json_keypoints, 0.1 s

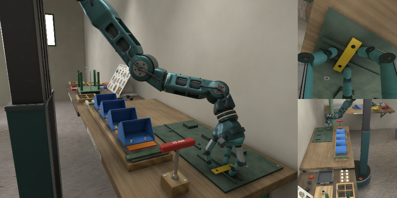R 482 -336 879, 0 0 -100, -12 99 0, 50, tips 0 -33 152, 29 17 153, -29 17 152. Base. Camera 55 -774 1242, 32 91 -26, 95 -32 4
{"arm": {"points": [482.4, -336.4, 998.6, 486.6, -371.2, 878.6, 478.2, -301.7, 878.5], "thumb": [0.0, -33.2, 152.4], "index": [28.9, 16.7, 152.6], "middle": [-29.0, 16.7, 152.4]}, "base": [0.0, 0.0, 0.000]}

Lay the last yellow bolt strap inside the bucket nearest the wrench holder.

{"arm": {"points": [482.2, -336.4, 993.4, 486.6, -371.1, 873.5, 478.3, -301.9, 873.4], "index": [28.9, 16.9, 152.5], "middle": [-29.0, 17.0, 152.3]}, "base": [0.1, 0.0, 0.000]}
